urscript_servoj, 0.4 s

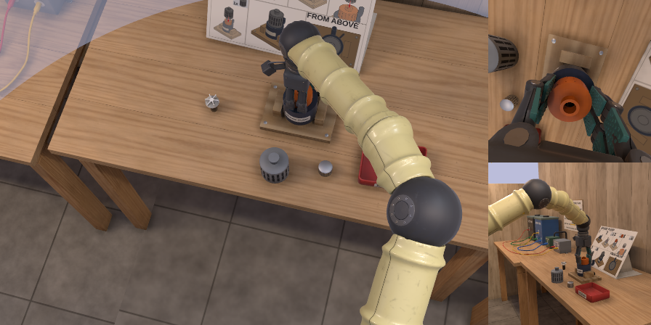R joints 121 -7 54 71 -45 -69 135, 787 244 109, 0 1 -100, 97 22 0, 55. Torso joints 495. Camera 148 -124 1507, 28 26 -92, 52 -85 -8
servoj([2.1080, -0.1146, 0.9384, 1.2335, -0.7821, -1.2007, 2.3606])
rq_move(129)
set_torso([0.495])

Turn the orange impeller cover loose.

servoj([2.0982, -0.1044, 0.9579, 1.2386, -0.8054, -1.2096, 2.2160])
rq_move(148)
